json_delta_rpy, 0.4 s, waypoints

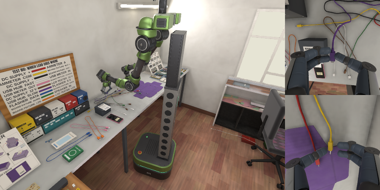R 547 -407 819, 22 -9 -97, 94 -27 23, 22, tips 0 -21 130, 12 19 130, -12 19 130. L 546 94 959, 12 8 -99, -35 -93 -12, 8, tips 0 13 128, 12 -12 131, -12 -12 131. Base. Camera -265 1282 1757, 28 -82 -50, -94 -34 2

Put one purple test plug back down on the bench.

{"right": {"position": {"x": -15.6, "y": 7.1, "z": 55.9}, "rotation": {"roll": 0.3, "pitch": 0.9, "yaw": 17.1}, "grip": 0.17, "thumb": {"thumb_x": 0.0, "thumb_y": 1.0, "thumb_z": 0.0}, "index": {"index_x": 0.0, "index_y": 0.3, "index_z": 0.0}, "middle": {"middle_x": 0.0, "middle_y": 0.8, "middle_z": -0.1}}, "left": {"position": {"x": -2.3, "y": 0.3, "z": 3.7}, "rotation": {"roll": -1.6, "pitch": 4.6, "yaw": 36.3}, "grip": 0.00, "thumb": {"thumb_x": 0.0, "thumb_y": -6.0, "thumb_z": -3.0}, "index": {"index_x": 0.0, "index_y": 5.3, "index_z": -3.1}, "middle": {"middle_x": 0.0, "middle_y": 6.1, "middle_z": -3.0}}, "base": {"forward": 0.0, "left": 0.1, "turn_left": 0.0}}
